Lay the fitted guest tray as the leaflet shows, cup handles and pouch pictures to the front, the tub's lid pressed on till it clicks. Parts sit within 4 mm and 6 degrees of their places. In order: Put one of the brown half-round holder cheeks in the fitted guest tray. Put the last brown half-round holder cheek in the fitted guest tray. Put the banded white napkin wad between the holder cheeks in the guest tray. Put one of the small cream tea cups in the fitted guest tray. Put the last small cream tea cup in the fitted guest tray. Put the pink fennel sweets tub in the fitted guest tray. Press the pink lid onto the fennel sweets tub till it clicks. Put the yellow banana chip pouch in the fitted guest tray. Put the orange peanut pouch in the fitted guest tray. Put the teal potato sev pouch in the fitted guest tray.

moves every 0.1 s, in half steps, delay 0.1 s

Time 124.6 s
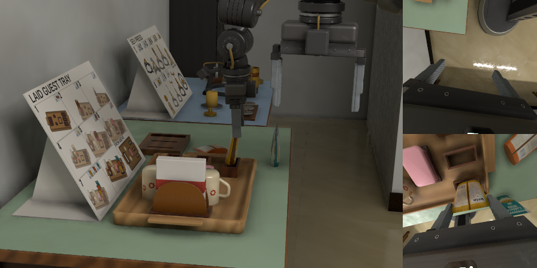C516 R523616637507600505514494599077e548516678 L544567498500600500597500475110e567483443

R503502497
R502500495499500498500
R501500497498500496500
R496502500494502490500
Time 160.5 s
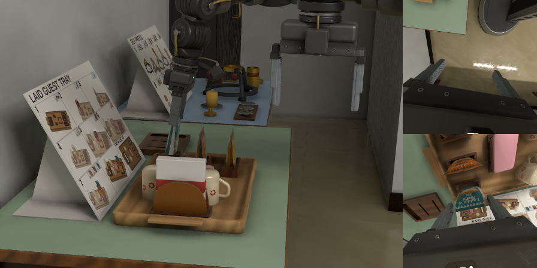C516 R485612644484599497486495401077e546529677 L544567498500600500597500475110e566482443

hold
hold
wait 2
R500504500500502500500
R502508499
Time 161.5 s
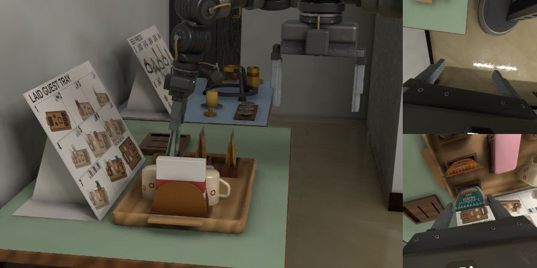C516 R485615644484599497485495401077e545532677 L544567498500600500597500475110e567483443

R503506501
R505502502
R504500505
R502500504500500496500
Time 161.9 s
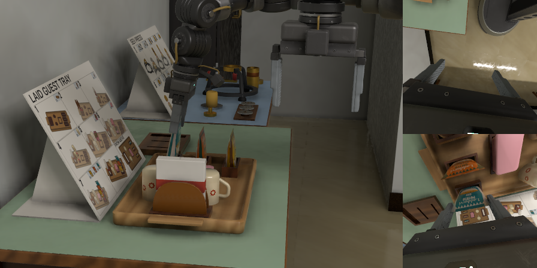C516 R485616644484599497485495401077e546532677 L544567498500600500597500475110e567483443

R496504500501500487500
R490506497503500481500e469488430
R487510495505500481500e469488420 Le498500501
R487510495505500485500e474498426
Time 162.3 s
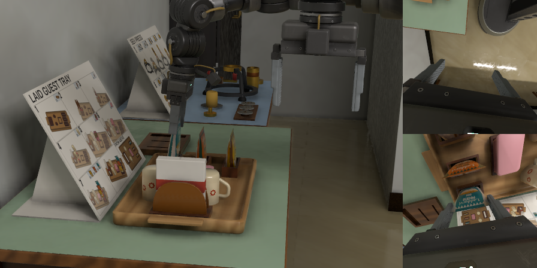C516 R484617645492600498485496401077e543532670 L544567498500600499597500475110e566482443

R490516497503500490500e480512446
R493510499
R498518501501500497500
R500520500
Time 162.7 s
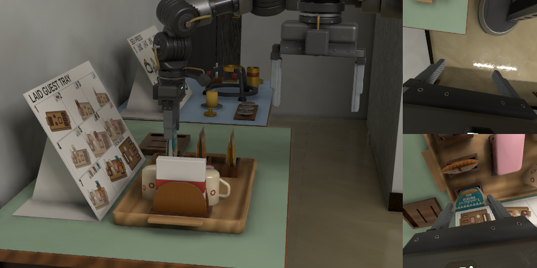C516 R482620644500600500485500401077e539532658 L544567498500600500597500475110e567483443

R499514498
R500506500
R500502500
hold
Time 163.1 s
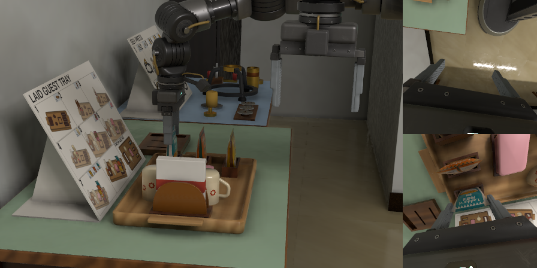C516 R482623644501600500485500401077e538534657 L544567498500600500597500475110e567483443

hold
hold
R500502500500500500514
hold
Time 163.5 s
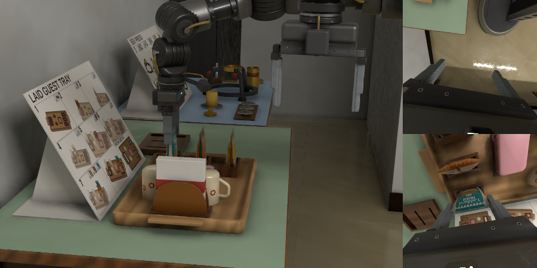C516 R482623644500600500485500401077e538534657 L544567498500600500597500475110e567483443

hold
hold
hold
hold
R500472500
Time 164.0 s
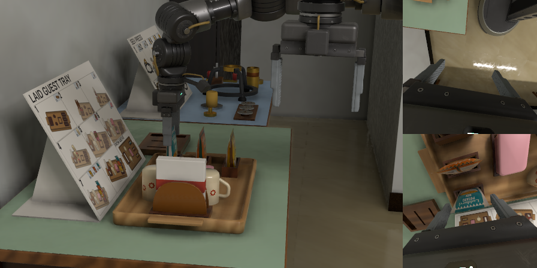C516 R482623644500600500485500401091e538534657 L544567498500600500597500475110e567483443

R503442501e502452516
R517420499e512428534
R536412498e522416549
R557410496e531416561
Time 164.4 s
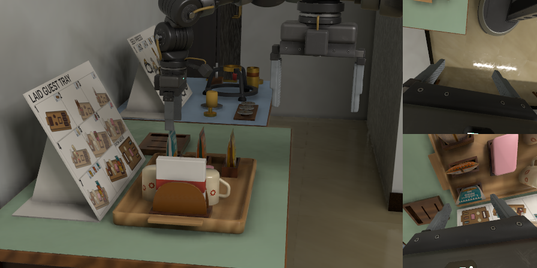C516 R484611643500600500485500401091e540526660 L544567498500600500597500475110e567483443

R570414497e538416562
R568428496e536432552
R555444497e531450539
R532470498
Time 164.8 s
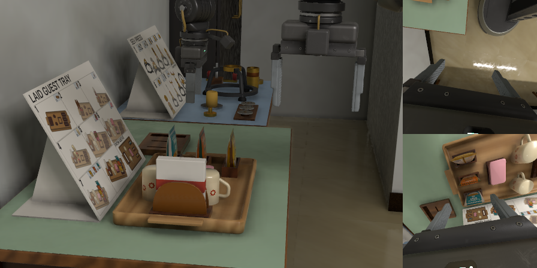C516 R497595643500600500485500401091e547510672 L544567498500600500597500475110e567483443

hold
R502500499
hold
hold
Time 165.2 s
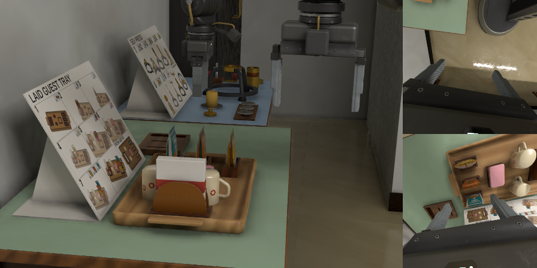C516 R499592643500600500485500401091e549507675 L544567498500600500597500475110e567483443

hold
hold
hold
hold
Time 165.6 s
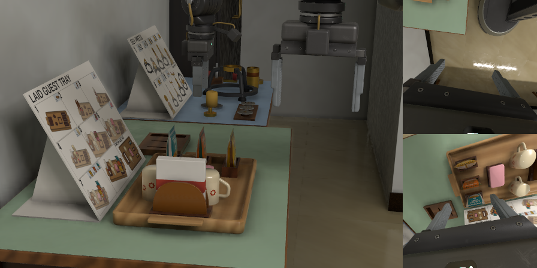C516 R500592643500600500485500401091e549506675 L544567498500600500597500475110e567483443

hold
hold
hold
hold
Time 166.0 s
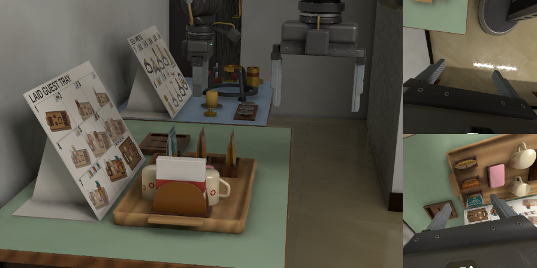C516 R500592643500600500485500401091e549507675 L544567498500600500597500475110e567483443

hold
hold
hold
hold
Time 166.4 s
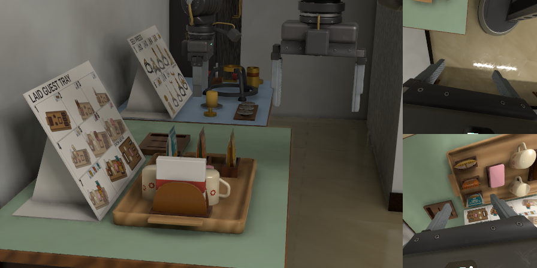C516 R500592643500600500485500401091e549507675 L544567498500600500597500475110e567483443

done
